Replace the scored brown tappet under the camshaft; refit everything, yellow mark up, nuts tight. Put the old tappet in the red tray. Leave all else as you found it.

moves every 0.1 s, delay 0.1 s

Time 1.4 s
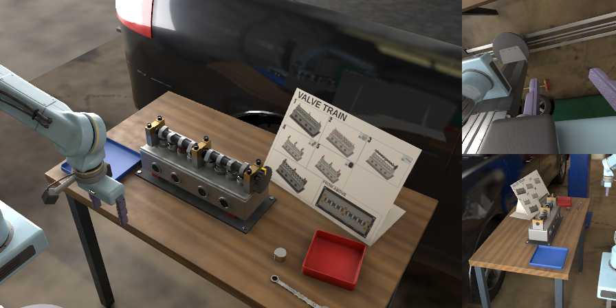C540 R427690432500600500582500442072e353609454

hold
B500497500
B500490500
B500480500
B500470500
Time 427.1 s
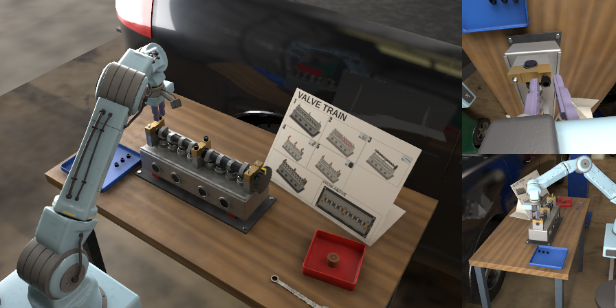C540 R442714549500600500527500596021e442638471

R503501502499467500500
R501500503500482500500
hold
R500500501500498500500
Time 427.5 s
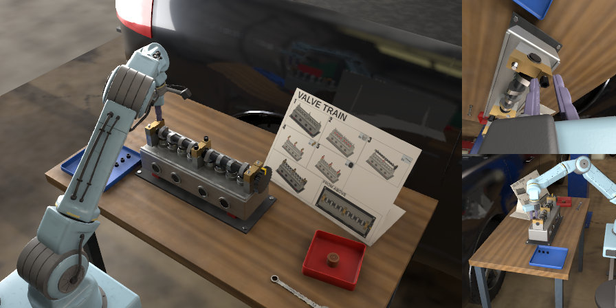C540 R443714550500600500485500599021e444640471

hold
hold
R500500500500501500479
hold
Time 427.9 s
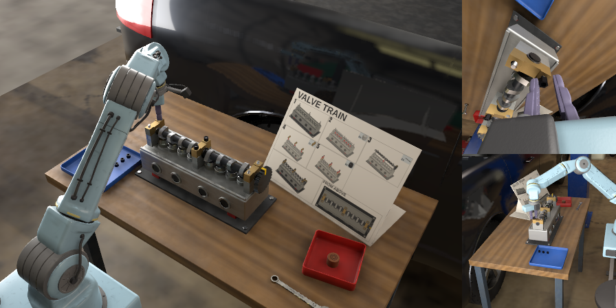C540 R443714550500600500483500599021e444640471

hold
hold
hold
hold
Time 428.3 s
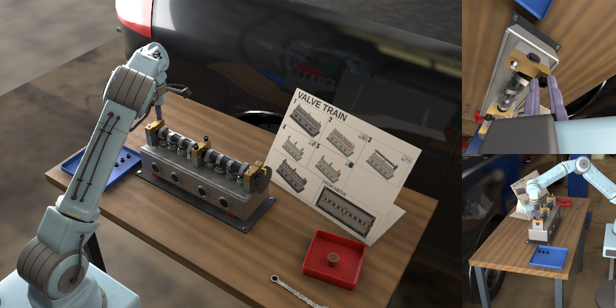C540 R443714550500600500484500599012e444640471

R500500499500506500500
R499500499500526500500
R498500499500544500500
R498500500500551500500
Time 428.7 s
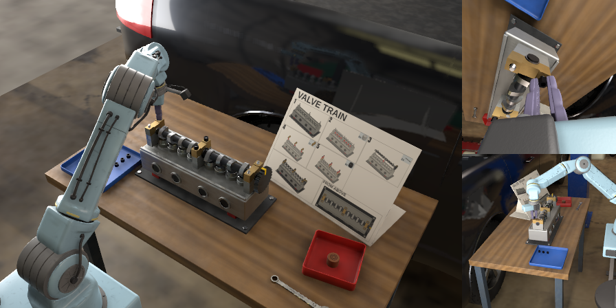C540 R443714550500600500501500600012e443639471

R498501500500554500500
R498501501501554500500
R498501501500554500500
R499501501500554500500
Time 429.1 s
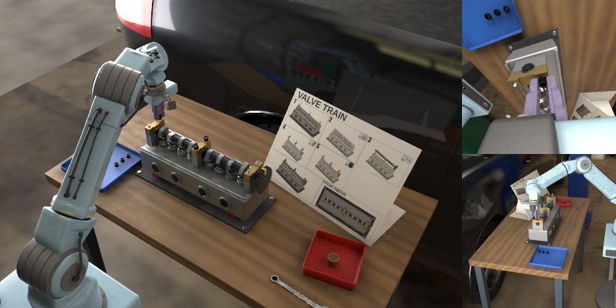C540 R442714550500600500571500571012e437637473

R499501501500555500500
R500501502500555500500e490500504
R500501502500556500500
R501501502500556500500
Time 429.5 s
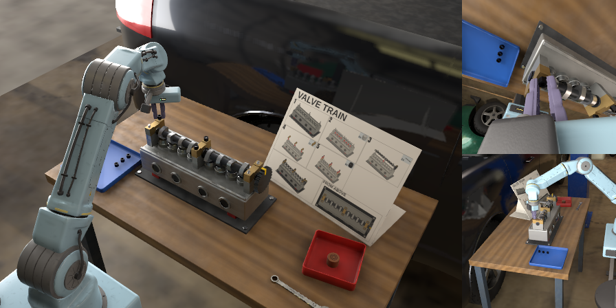C540 R442714552500600500599500487012e431637475

R501501501500555500500
R502501501500555500500
R502501501500556500500
R502501500500556500500
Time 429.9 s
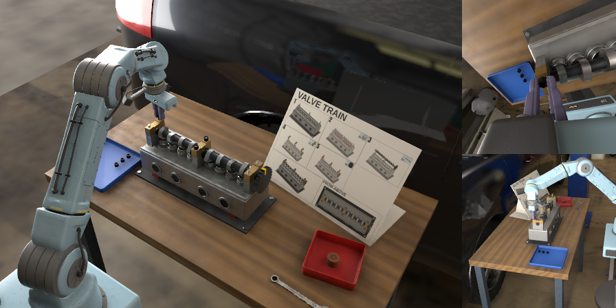C540 R442714553500600500565500424012e426637476

R502501500500555500500
R502501499501556500500
R502501499501557500500
R502501498500558500500
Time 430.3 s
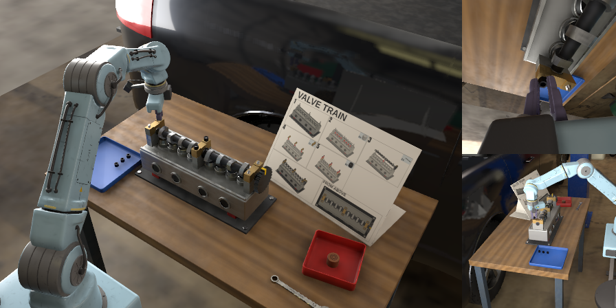C540 R443714553501600500488500401012e421637478

R502501498500558500500
R502501497501558500500
R501501497501557500500
R501501497501557500500
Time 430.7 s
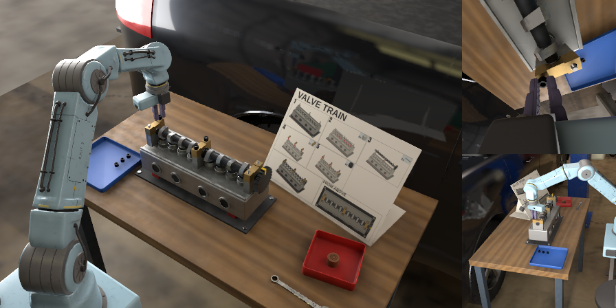C540 R444714552500600500411500455012e413638481

R500501497501558500500e486502503
R500501497501553500500
R500501498501531500500
R500501499500510500500
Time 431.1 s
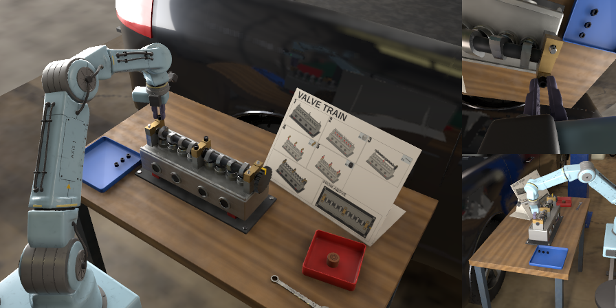C540 R444714551500600500405500532012e407639482

hold
hold
R500501500500499500510
R500501500500499500509
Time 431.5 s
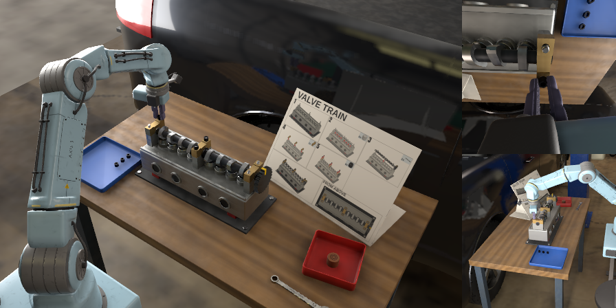C540 R444714551500600500407500535012e407639482

hold
R500500500500500500500
R500500500500499500500
R502500499500494500500
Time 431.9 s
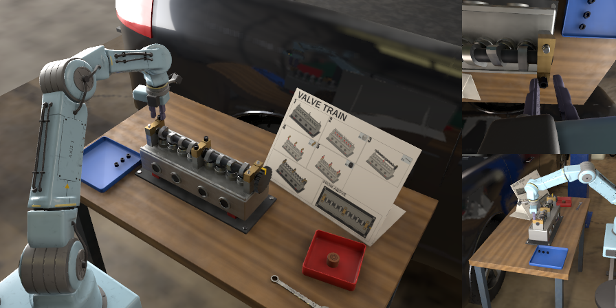C540 R445714551500600500406500535021e407639482

R504500499500484500500
R503500501500467500500
R501500504500452500500
R500500505500446500500
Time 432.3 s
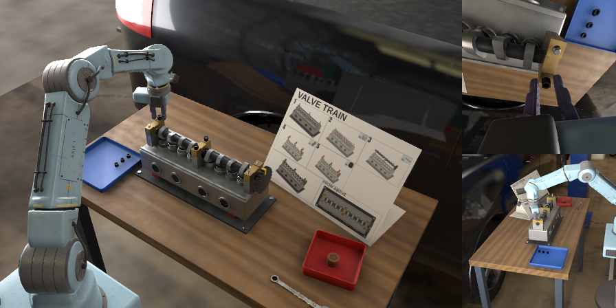C540 R445714551500600500400500509021e410639481

R499500505499445499500
R497500505499444499500
R496500504500444500500
R496499503500445500500
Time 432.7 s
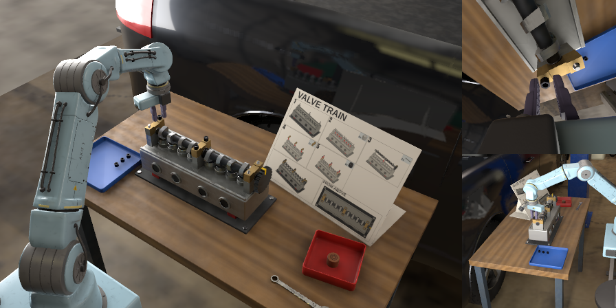C540 R445715553501600500434500425021e418638480

R496499502499445500500
R495500501499444500500
R495501500499444500500
R495500499500445500500
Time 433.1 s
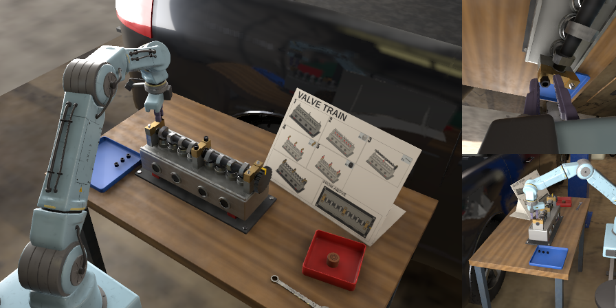C540 R443714554500600500511500401021e423638478

R495500498500446500500
R496500497500445500500
R497500496499444500500
R498500496499444500500
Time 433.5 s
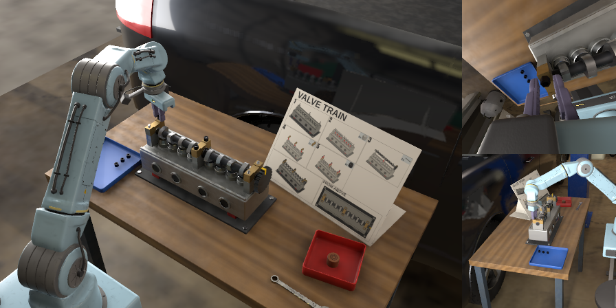C540 R441714553500600500581500441021e428637476

R499500495500445500500e516499493
R500500495500445500500e517499493
R501500495500445500500
R501500496500446500500
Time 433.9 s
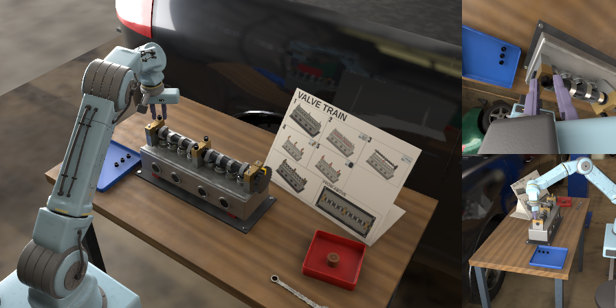C540 R441714551500600500599500511021e433637474

R502500496500448500500
R503500496500448500500
R504500497499447500500
R505500498499448500500
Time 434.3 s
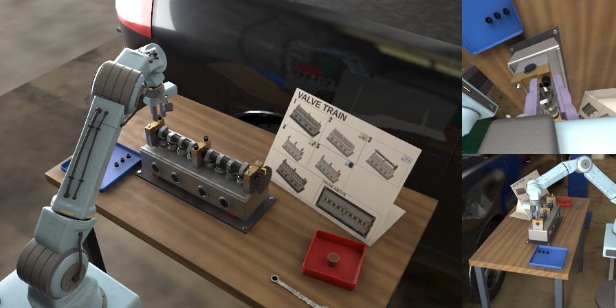C540 R441714549500600500561500579021e439637471

R505500500500449500500
R503500501500460500500
R502500503500475500500
R500500503500488500500
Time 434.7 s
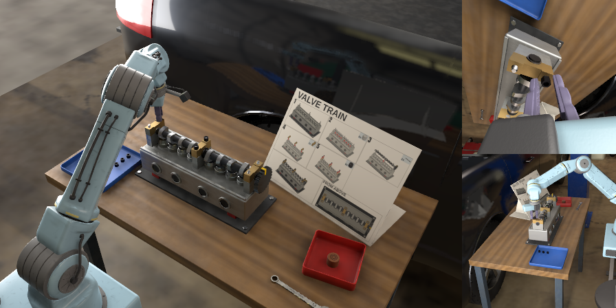C540 R443714549500600500494500600021e443639471

hold
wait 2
R501500500500500500479
hold
hold
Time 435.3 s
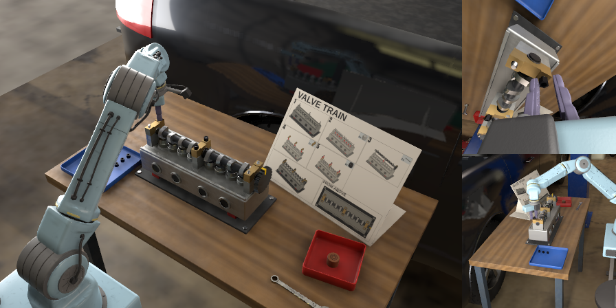C540 R443714550500600500483500599021e444640471

hold
hold
hold
hold
hold
